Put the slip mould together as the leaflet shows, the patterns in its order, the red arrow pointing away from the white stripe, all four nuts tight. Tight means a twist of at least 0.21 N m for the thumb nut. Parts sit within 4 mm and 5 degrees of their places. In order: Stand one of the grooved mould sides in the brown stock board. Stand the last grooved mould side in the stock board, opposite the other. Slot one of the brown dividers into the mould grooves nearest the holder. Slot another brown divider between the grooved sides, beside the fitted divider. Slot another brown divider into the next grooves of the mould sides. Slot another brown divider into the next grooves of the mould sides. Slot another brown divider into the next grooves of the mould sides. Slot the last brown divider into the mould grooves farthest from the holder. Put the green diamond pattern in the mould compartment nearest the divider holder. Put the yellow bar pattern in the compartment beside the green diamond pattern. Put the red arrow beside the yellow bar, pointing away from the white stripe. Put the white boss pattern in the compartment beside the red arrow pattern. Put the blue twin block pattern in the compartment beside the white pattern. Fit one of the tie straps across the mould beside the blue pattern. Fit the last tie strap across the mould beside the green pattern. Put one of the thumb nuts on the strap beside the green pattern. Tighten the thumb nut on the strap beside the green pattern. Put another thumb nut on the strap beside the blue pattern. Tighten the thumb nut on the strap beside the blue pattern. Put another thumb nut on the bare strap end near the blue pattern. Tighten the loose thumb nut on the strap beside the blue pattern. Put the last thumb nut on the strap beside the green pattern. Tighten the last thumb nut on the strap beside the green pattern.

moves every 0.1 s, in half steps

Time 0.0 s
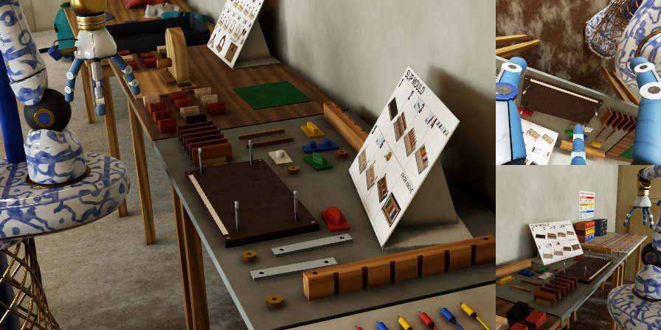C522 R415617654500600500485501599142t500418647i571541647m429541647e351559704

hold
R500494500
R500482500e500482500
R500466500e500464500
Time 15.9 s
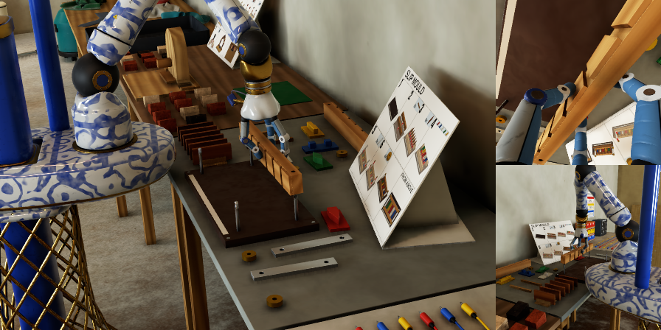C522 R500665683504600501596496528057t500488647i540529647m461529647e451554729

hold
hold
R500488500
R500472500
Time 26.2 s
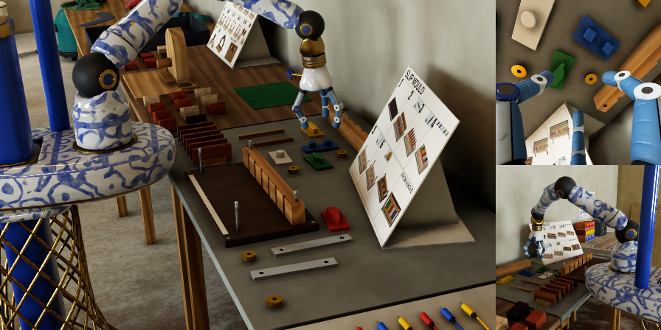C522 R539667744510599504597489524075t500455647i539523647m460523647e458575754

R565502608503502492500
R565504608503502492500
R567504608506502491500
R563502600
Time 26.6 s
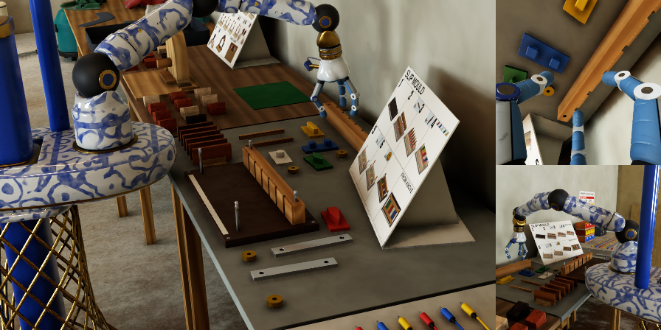C522 R553668767514599506596485522075t500455647i539522647m460523647e464589758

R554504588505500493500
R539512559
R523518534
R512514514
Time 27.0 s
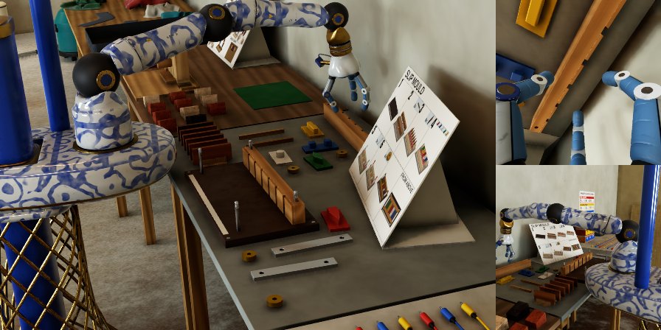C522 R561670781516598507596482522075t500455647i539522647m460523647e472603754

hold
hold
hold
hold
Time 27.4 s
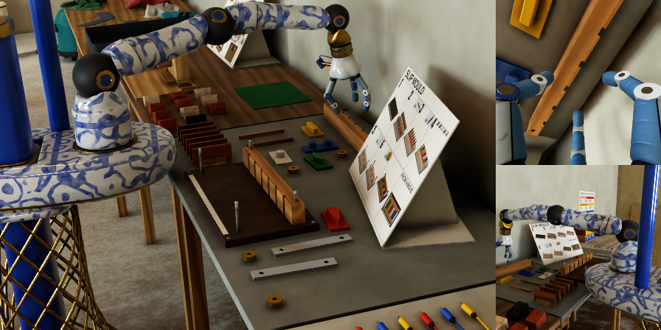C522 R561671781517598508596482522075t500455647i539522647m460523647e473604754

R498502498500502500500
R497506495500502502500
R495512493497502504500e506498489
R495514491e509492485
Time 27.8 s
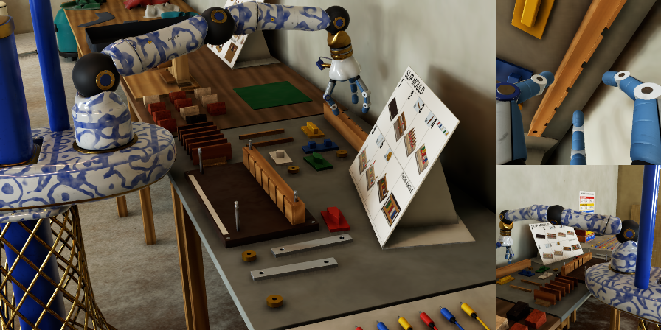C522 R561672781516599507596483521075t500455647i539522647m460523647e473604753

R495510493500500502500e512488480
R496502499e510488479
R501494504e510492477
R503488507500498498500e510492479
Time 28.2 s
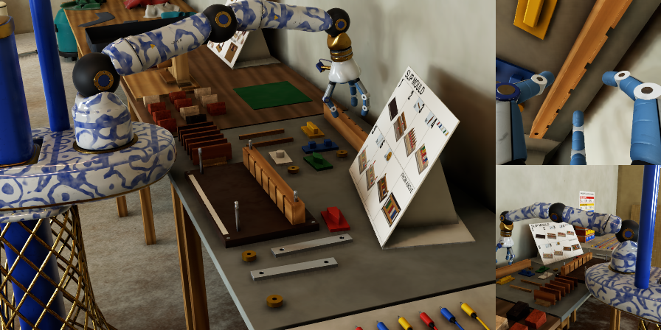C522 R560673780515599507597484521075t500455647i539522647m460523647e475602749

R505486507501498496500e505490483
R505488507e502496490
Re501498496
hold
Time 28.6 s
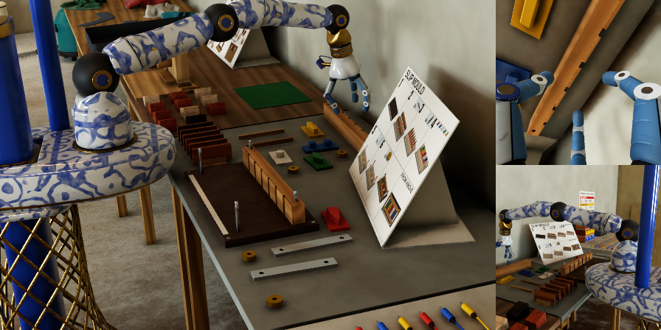C522 R561671781517598507596482521075t500455647i539522647m460523647e476601747

hold
hold
R496522497
R493546495502502500500
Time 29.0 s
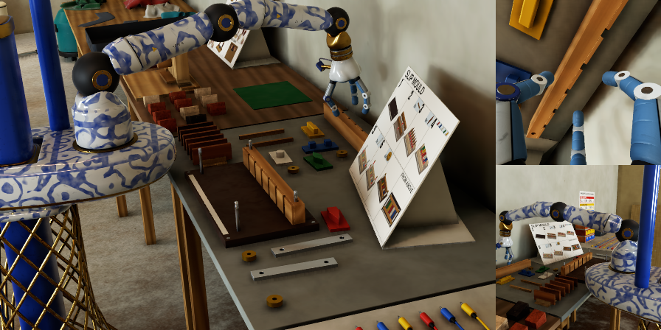C522 R561674781517598507596482521075t500455647i539522647m460523647e476601747

R492560497
R494558497500502500500
R494546499
R494532497
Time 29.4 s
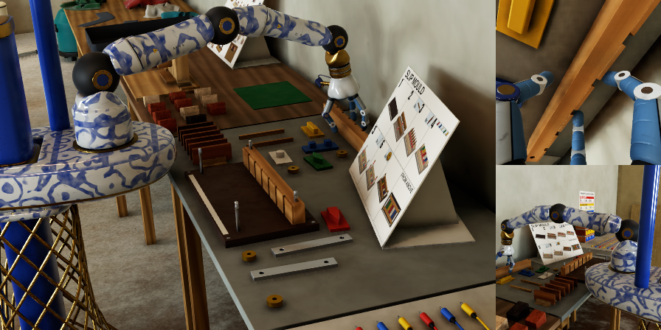C522 R560685781516598507596482520075t500455647i539522647m460523647e476603747

R496514499
hold
hold
hold
Rt500511500
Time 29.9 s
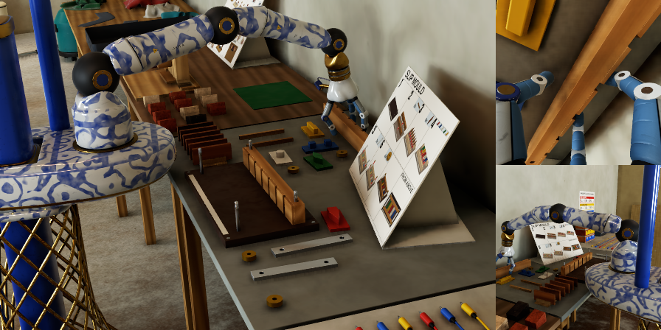C522 R559686781517598507596482520075t500455647i539522647m460523647e476603747

Rt500509504
Rt500516500
Rt500518498
Rt500520495
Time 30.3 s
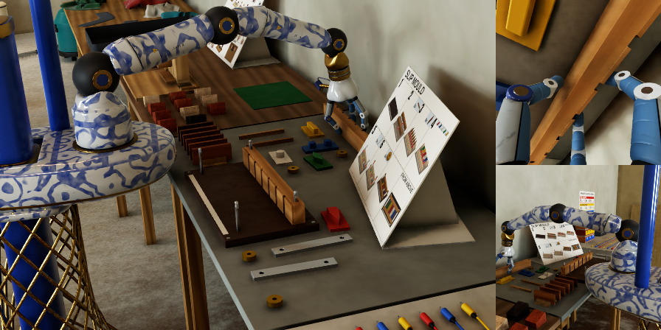C522 R559686781517598508596482520063t500472647i539522647m460523647e476603747

Rt500518496
Rt500516496
Rt500514497i500499500
Rt500515496
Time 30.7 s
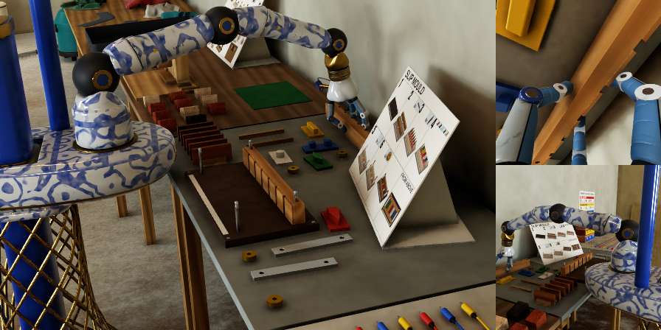C522 R559686781517598507596482520058t500484647i539526647m460527647e476603747

Rt500516495
Rt500515494i500495500m501494500
Ri499493500
R500496498
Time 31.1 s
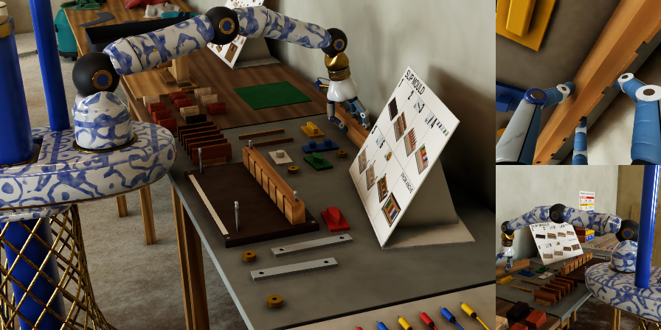C522 R559686781516598507596482520058t500487647i539529647m460529647e476603747

R500476498
R497450495
R483422481
R466410460
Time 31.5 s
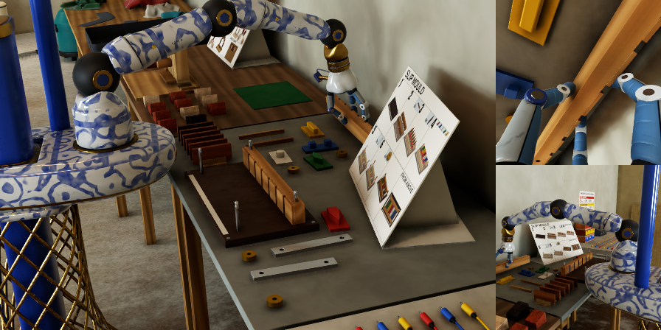C522 R559680780517598508596482520057t500487647i539529647m460529647e474595746

R444424434500498500500
R425452413500498502500
R417472403500498502500
R415480401500498502500
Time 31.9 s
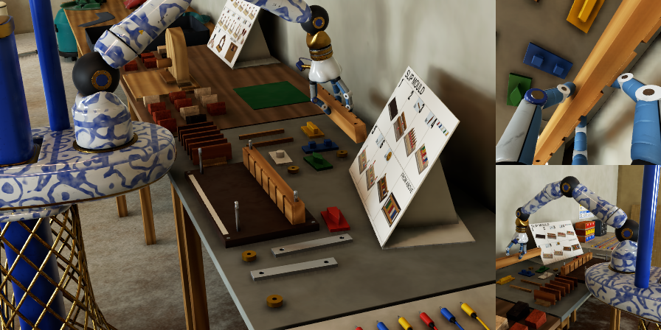C522 R544667763517598508596481521057t500488647i539529647m460529647e463569738

R415484401
R415486401500498502500
R415484399
R415484401499498504500
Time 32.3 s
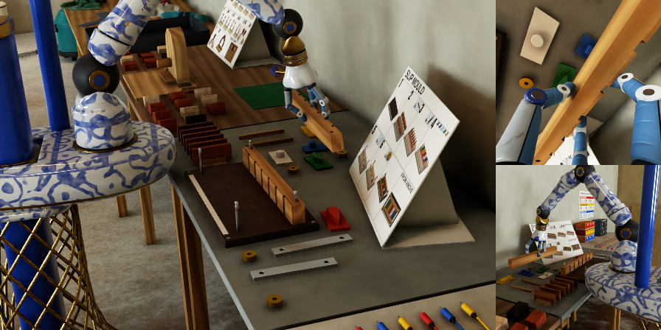C522 R527664742518598509596481523057t500488647i539529647m460529647e451554726

R415486401499498504500
R415486403500498502500
R415486401500498502500
R415486401500498502500
